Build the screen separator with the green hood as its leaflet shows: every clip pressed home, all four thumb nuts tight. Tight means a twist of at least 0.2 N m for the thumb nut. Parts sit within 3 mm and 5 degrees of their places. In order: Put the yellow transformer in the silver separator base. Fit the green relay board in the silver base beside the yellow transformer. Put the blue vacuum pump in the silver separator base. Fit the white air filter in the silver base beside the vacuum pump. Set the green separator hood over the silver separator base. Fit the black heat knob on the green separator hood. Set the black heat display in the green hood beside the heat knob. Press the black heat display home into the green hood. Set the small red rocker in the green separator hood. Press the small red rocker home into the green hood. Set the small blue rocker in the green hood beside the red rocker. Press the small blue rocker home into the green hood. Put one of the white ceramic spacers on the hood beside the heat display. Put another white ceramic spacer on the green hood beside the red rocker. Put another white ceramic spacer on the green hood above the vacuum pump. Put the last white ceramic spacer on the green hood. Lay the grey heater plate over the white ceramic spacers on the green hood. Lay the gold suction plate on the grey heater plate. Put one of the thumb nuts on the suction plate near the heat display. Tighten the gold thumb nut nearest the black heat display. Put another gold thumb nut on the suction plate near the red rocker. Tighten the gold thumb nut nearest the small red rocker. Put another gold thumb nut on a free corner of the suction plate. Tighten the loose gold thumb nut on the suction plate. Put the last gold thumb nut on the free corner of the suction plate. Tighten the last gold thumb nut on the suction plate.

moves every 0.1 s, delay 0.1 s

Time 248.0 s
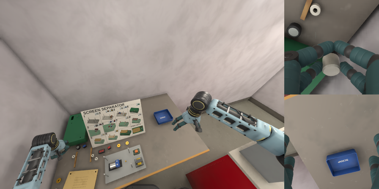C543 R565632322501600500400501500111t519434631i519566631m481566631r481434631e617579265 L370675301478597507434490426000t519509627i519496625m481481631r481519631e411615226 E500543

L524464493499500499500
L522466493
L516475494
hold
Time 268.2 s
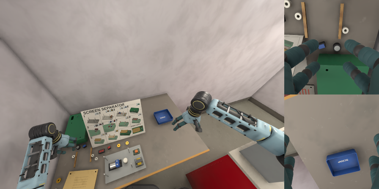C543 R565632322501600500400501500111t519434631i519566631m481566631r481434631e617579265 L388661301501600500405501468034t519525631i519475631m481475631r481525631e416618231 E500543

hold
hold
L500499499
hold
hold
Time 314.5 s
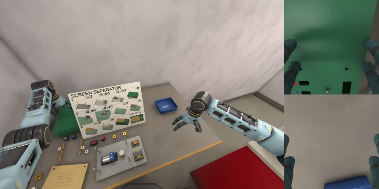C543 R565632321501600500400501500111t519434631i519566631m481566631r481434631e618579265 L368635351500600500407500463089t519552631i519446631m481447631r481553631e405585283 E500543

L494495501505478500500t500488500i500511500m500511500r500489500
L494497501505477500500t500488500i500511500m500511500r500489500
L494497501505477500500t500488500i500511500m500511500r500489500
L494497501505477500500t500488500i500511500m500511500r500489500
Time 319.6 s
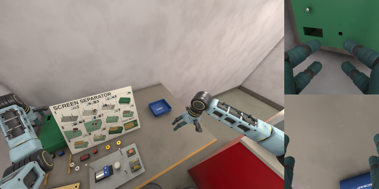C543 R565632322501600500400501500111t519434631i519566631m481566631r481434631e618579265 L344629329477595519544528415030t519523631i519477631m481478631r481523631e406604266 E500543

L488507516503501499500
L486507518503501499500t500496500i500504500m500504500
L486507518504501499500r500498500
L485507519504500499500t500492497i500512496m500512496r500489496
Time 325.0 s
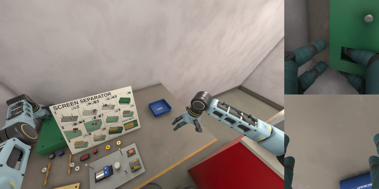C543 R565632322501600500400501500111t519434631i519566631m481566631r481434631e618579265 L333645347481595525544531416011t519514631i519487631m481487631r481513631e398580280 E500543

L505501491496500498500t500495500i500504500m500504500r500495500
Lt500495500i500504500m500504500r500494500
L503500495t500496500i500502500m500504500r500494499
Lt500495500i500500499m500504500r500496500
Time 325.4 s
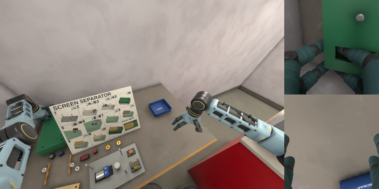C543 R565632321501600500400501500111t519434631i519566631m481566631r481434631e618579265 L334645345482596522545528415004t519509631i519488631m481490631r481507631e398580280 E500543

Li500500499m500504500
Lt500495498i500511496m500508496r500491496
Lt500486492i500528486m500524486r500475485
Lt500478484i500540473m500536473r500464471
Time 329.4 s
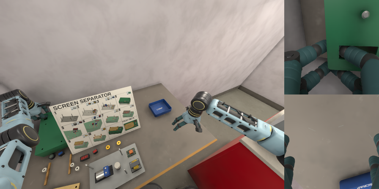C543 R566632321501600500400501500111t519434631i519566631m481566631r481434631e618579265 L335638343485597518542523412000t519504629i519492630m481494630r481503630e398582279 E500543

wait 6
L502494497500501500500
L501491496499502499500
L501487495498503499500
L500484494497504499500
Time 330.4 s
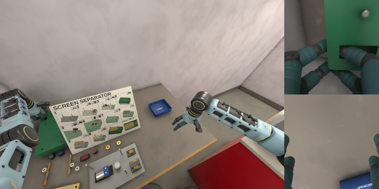C543 R566632321501600500400501500111t519434631i519566631m481566631r481434631e618579265 L335636343486597518541522411000t519504629i519492630m481494630r481503630e398581279 E500543

L500483493497504499500
L499482493497504499500
L500482492496503498500t499477485i500537470
L501483492496502498500
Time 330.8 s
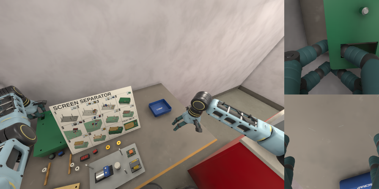C543 R566632321501600500400501500111t519434631i519566631m481566631r481434631e618579265 L334631341487598515537519409000t519504629i519492630m481494630r481503630e397579279 E500543

hold
L503492496
hold
hold
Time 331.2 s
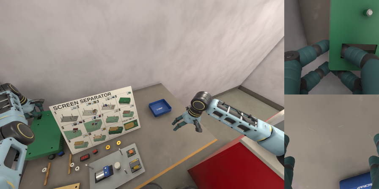C543 R566632321501600500400501500111t519434631i519566631m481566631r481434631e618579265 L334629340488598513537517409000t518505629i519492630m481494630r481503630e396578279 E500543

L503497497499501499500
hold
hold
L502498497499500499500
hold
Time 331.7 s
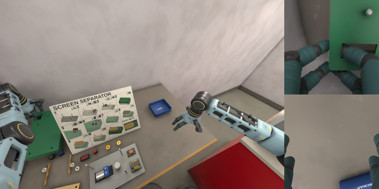C543 R566632321501600500400501500111t519434631i519566631m481566631r481434631e618579265 L334628340489598513536516408000t518505629i519492630m481494630r481503630e396578279 E500543

hold
hold
L503497498499500499500
hold
hold
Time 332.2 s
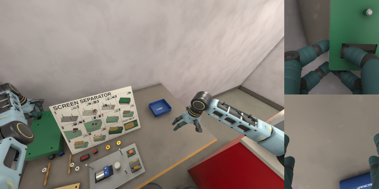C543 R566632321501600500400501500111t519434631i519566631m481566631r481434631e618579265 L334629340489599513536516408000t518505629i519492630m481494630r481503630e396577280 E500543

hold
hold
R501498499 L502495497
R501492499e499493501 L502489497e501491501
R501482499e499486501 L502480497e501485501
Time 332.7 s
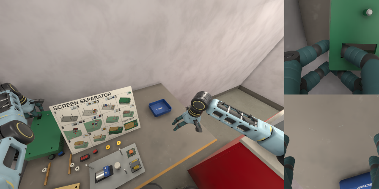C543 R566631321501600500400501500111t519434631i519566631m481566631r481434631e618579265 L334628340489599513536516408000t518505629i519492630m481494630r481503630e396577280 E500543

R501475498e499480501 L503473497e501479501
R501474498e499478501 L503472497e500475501
R502477498e498479500 L503475497498500498500e500474501
R502482499e498482500 L503480497e500476501
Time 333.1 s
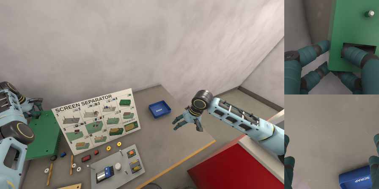C543 R565629321501600500400501500111t519434631i519566631m481566631r481434631e618578265 L334626340489598513536517408000t518505629i519492630m481494630r481503630e396577280 E500543

R502485499e498484500 L503482498e501478501
R501489499e497486500 L503486498e501481500
R501494499e497490500 Le501484500
hold
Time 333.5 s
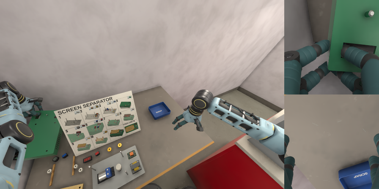C543 R566630321501600500400501500111t519434631i519566631m481566631r481434631e618578265 L334626340489599513536516408000t518505629i519492630m481494630r481503630e396577280 E500543

Le501492501
Le501495501
Le502498500
Le502498500
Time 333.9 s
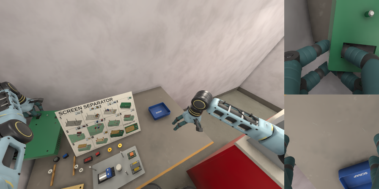C543 R566631321501600500400501500111t519434631i519566631m481566631r481434631e618578265 L334627340489599513537516408000t518505629i519492630m481494630r481503630e396576280 E500543

Lt501476485i499538470
Li499538470
Li499538470
Li499538470
Li499538470
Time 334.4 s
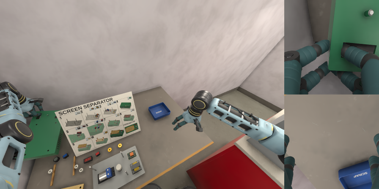C543 R566630321501600500400501500111t519434631i519566631m481566631r481434631e618578265 L334627340489599513537516408000t518505630i519492630m481494630r481503630e396576280 E500543

Li499538470
Li499538470
L504496496498499499500i499538470
L505495495498497499500i499538470
L507494493499496499500i499538470
L509493492499494499500i498538470
L510492491499494499500i498538470
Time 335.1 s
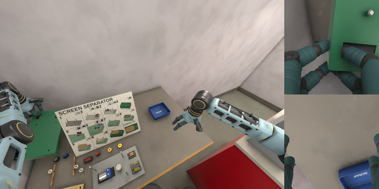C543 R566630321501600500400501500111t519434631i519566631m481566631r481434631e618578265 L335626339489599512539516409000t518505630i519492630m481494630r481503630e397579279 E500543

L510492491499493499500i498538470
L508493491499494499500i498538470
Li498538470
Li498538470
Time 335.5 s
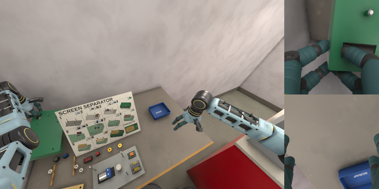C543 R566630321501600500400501500111t519434631i519566631m481566631r481434631e618578265 L337625338487599512545516412000t518505630i519492630m481494630r481503630e398584278 E500543

Li498538470
L503497498498500498500i498538470
Li498538470
Li498538470
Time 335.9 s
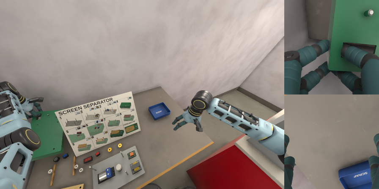C543 R566630321501600500400501500111t519434631i519566631m481566631r481434631e618578265 L337625337487599511546516413000t518505630i519492630m481494630r481503630e398584277 E500543

Li498538470
Li498538470
R501497499 L502495498i498538470
R501490499e499491501 L502488498i498538470e501491500
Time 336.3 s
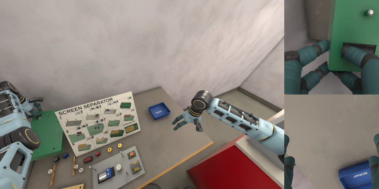C543 R566630321501600500400501500111t519434631i519566631m481566631r481434631e618578265 L337624337488599511546515413000t518505630i519492630m481494630r481503630e398584278 E500543

R501482499e499485501 L502480498i498538470e501485500
R502477498e499481501 L502475498i498538470e501480500
R502478498e498482500 L502476497i498538470e501478501
R502480498e498482500 L502477497i498538470e501477501
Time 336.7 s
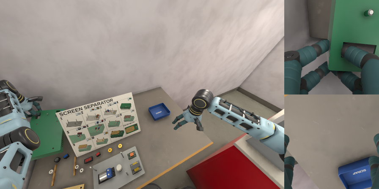C543 R566628321501600500400501500111t519434631i519566631m481566631r481434631e619576265 L337622337487599511546516413000t518505630i519492630m481494630r481503630e398583278 E500543

R501482499e497482500 L502479498i498538470e501477500
R501481499e498481500 L502479499i498538470e501477500
R501481499e498482500 L502479498i498538469e501478500
R501481498e498482500 L502479498i498538469e501478501
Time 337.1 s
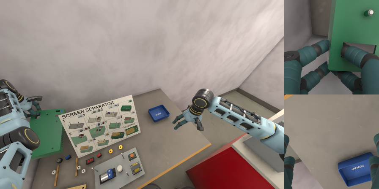C543 R566628321501600500400501500111t519434631i519566631m481566631r481434631e619576265 L337622337487599511546516413000t518505630i519492630m481494630r481503630e398584278 E500543

R501482498e498483500 L502479498i498538470e501478501
R501484498e498483500 L502481498i498538470e501479501
R501484499e498484500 L502482498i498538469e501480500
R502484499e498484500 L502482498i498538469e501480500
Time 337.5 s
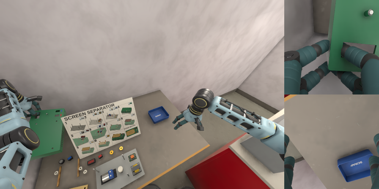C543 R565628321501600500400501500111t519434631i519566631m481566631r481434631e619576266 L337622337488599511546516413000t518505630i519492630m481494630r481503630e398583278 E500543

R502484499e498484500 L502482498i498538469e501480500
R501484499e498484500 L502482498i498538470e502480501
R501484499e497484500 L502481498i498538470e502480501
R501483499e497484500 L502481498i498538469e502479501
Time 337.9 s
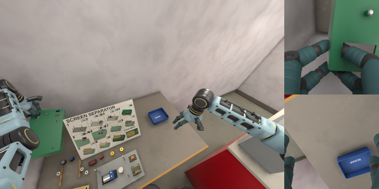C543 R566628321501600500400501500111t519434631i519566631m481566631r481434631e619576265 L337622337488599511546516413000t518505630i519492630m481494630r481503630e398583278 E500543

R501482499e498483500 L502480498i498538469e501478500
R501483498e498483500 L502481498i498538469e501478500
R501488498e498484499 L502485498i498538469e502480500
Re498489499 L502491498i498538469e502485500
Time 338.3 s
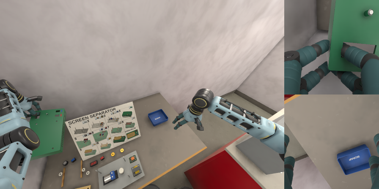C543 R565628321501600500400501500111t519434631i519566631m481566631r481434631e619576265 L337622337488599511546516413000t518505630i519492630m481494630r481503630e398583277 E500543

Li498538469
Li498538469
Lt501476485i498538469
Li498538469
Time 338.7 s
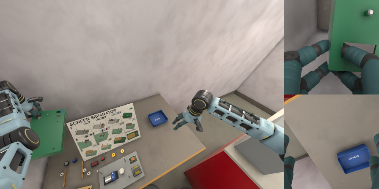C543 R565630321501600500400501500111t519434631i519566631m481566631r481434631e618577265 L337624337488599511546515413000t518505630i519492630m481494630r481503630e398583278 E500543

Li498538469
Li498538469
Li498538469
Li498538469
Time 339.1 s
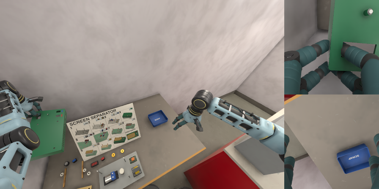C543 R565630321501600500400501500111t519434631i519566631m481566631r481434631e619577265 L337624337488599511546515413000t519505630i519492630m481494630r481503630e398583278 E500543

Li498538469
Li498538469
L504498495500500499500i498538469
L507501487501500499500i498538469
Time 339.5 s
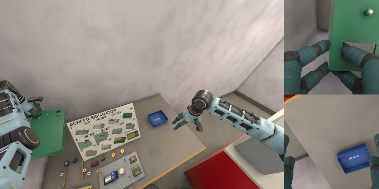C543 R565630321501600500400501500111t519434631i519566631m481566631r481434631e619577265 L337624337488599511546516413000t519505630i519492630m481494630r481503630e398584277 E500543

L511504477502499500500i498538469
L512507470503499500500i498538469
L513507466503498500500i498538469
L513508465503498500500i498538469
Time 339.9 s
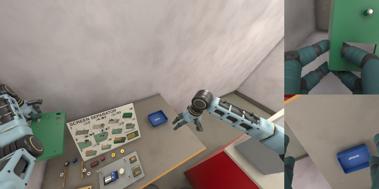C543 R565630321501600500400501500111t519434631i519566631m481566631r481434631e619577265 L340625331486598515547520414000t519505630i519492630m481494630r481503630e401596270 E500543

L514508465503498499500i498538469
L515509464502499499500i498538469
L515510464501499499500i498538469
L516511464501500499500i498538469
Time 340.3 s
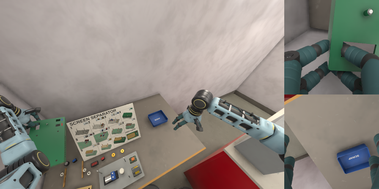C543 R565630321501600500400501500111t519434631i519566631m481566631r481434631e618577266 L344629320485597520548525416000t519505630i519492630m481494630r481503630e406606261 E500543

L515511464501500499500i498538469
L516511464i498538469
L517510465500500499500i498538469
L520509468499502499500i498538469
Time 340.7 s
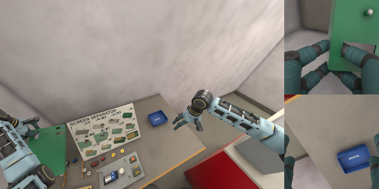C543 R565630321501600500400501500111t519434631i519566631m481566631r481434631e618577266 L348632311484596522548527416000t519505630i519492630m481494630r481503630e411612255 E500543

L522507471498503499500i498538469
L523506472498504498500i498538469
L523506472497505497500i498538469
L523506472497505497500i498538469
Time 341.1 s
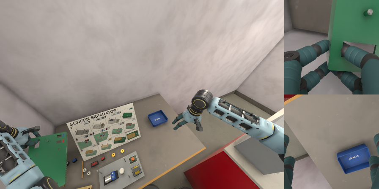C543 R565630322501600500400501500111t519434631i519566631m481566631r481434631e618577266 L355635300484596523545528415000t519505630i519492630m481494630r481503630e418618245 E500543

L522506473497505497500i498538469e520506479
L522506473497505497500i498538469
L520506475497504498500i498538469
L515504482498503498500i498538469
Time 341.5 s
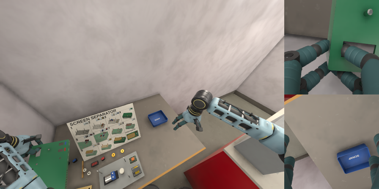C543 R565630322501600500400501500111t519434631i519566631m481566631r481434631e618577266 L361638293486596522541526412000t519505630i519492630m481494630r481503630e423621240 E500543

Li498538469
Li498538469
Li498538469
Li498538469
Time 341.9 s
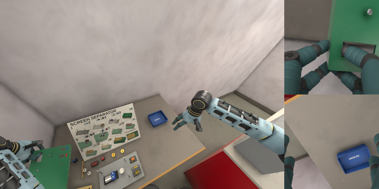C543 R565631322501600500400501500111t519434631i519566631m481566631r481434631e618577266 L365640289487597522538525411000t519505630i519492630m481494630r481503630e427622236 E500543

Li498538469
Li498538469
Li498538469
L500499499i498538469
L500499499i498538469
Li498538469
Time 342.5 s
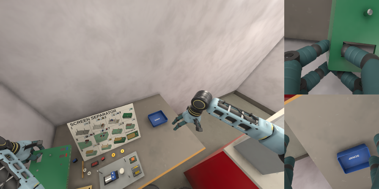C543 R565631322501600500400501500111t519434631i519566631m481566631r481434631e618577266 L365640289488597522539525411000t519505630i519492630m481494630r481503630e427622236 E500543

Li498538469
Li499538469
Li499538469
Li499538469
Li499538469
Li499538469
Li499538469
Li499538469
Li499538469
L506498500498502498500i499538469
L516498502498506497500i499538469
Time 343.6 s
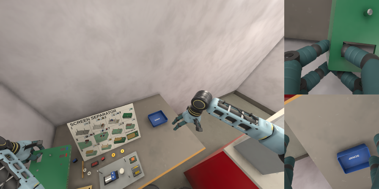C543 R565631322501600500400501500111t519434631i519566631m481566631r481434631e618577266 L365640289488597522539525411000t519505630i519492630m481494630r481503630e427622236 E500543

L525497504498510496500i499538469
L530497505499512496500i499538469
L533497506499512495500
L534497505498512495500
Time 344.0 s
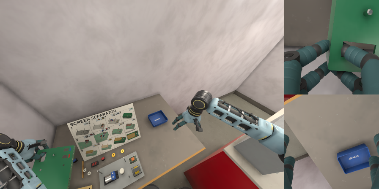C543 R565631322501600500400501500111t519434631i519566631m481566631r481434631e618577266 L372640291492597522530524408000t519505630i519492630m481494630r481503630e429622235 E500543

L533496505498512495500
L533496506498513495500e500500491
L533497508497513494500e490498485
L534500510495513494500e480495481
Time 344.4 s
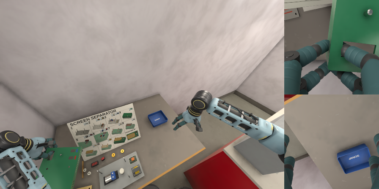C543 R565631322501600500400501500111t519434631i519566631m481566631r481434631e618577266 L383639293499597522518522404000t519505630i519492630m481494630r481503630e430623232 E500543

Re499504500 L536502510493512494500e473494482
L536503510492512494500e471493486
L537504510492512494500e471492491
L537504511492512494500e471491497
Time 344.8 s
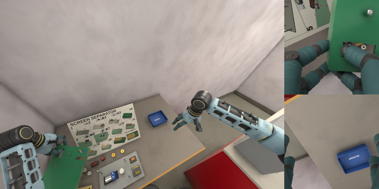C543 R565631322501600500400501500111t519434631i519566631m481566631r481434631e618578266 L395640297506598516505516401000t519505630i519492630m481494630r481503630e422620227 E500543

L538503511492512494500e473491503
L538503511491512494500e475492508
L538504510491512494500e478492513
L538504510491511494500e480493516
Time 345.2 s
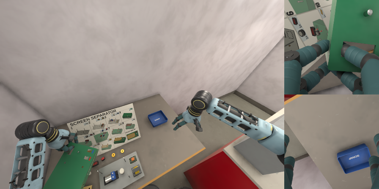C543 R565631322501600500400501500111t519434631i519566631m481566631r481434631e618578266 L405642301512599509494510401000t519505630i519492630m481494630r481503630e416618227 E500543

L539504509492512495500e480492517
L540503507493513496500e478490517
L540504505493514496500e477488517
L540504503493514496500e477487519
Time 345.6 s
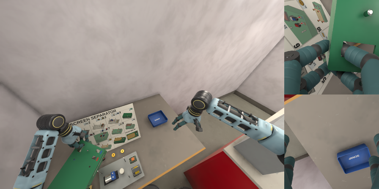C543 R565631322501600500400501500111t519434631i519566631m481566631r481434631e618578266 L418644304517599500481503402000t519505630i519492630m481494630r481503630e410615232 E500543

L540505502493514497500e479486522
L540505501494514497500e481486525
L541505500494514497500e484487528
L542504500494514497500e489488532
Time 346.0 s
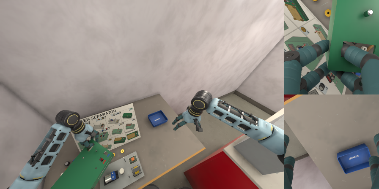C543 R565631322501600500400501500111t519434631i519566631m481566631r481434631e618578266 L433646305519598490464498407000t519505630i519492630m481494630r481503630e402610240 E500543

L542504501493514497500e494489535
L542504502493514497500e499490538
L542504502493514497500e503491539
L541503502494514498500e507492539
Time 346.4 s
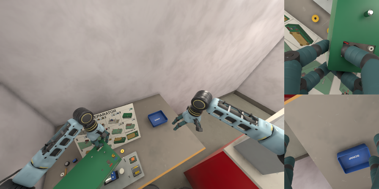C543 R565631322501600500400501500111t519434631i519566631m481566631r481434631e618578266 L446648305519597483451494413000t519505630i519492630m481494630r481503630e400607248 E500543

L540503501494514498500e509492538
L539504499495513498500e512493536
L539505498495512499500
L539506497496512499500e521499529
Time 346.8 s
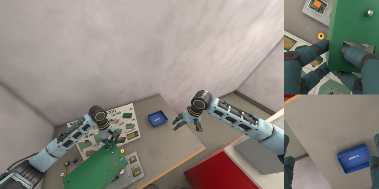C543 R565631321501600500400501500111t519434631i519566631m481566631r481434631e618578265 L461650306518595474436491424000t519505630i519492630m481494630r481503630e403605261 E500543

L539506497496512500500e523499528
L538507496496512500500
L537507497496512500500
L537506497496512500500
